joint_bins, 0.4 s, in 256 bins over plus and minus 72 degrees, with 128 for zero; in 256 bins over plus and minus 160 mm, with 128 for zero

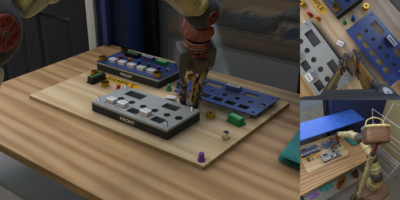R joints -20 31 22 72 22 43 115, 710 325 45, 12 32 -94, 94 -34 0, 17. Torso joints 51. Base. Camera -6 -603 589, 49 76 -42, 83 -55 -3

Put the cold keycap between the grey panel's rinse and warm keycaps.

128 127 128 129 127 128 127 22 128 128 128 128
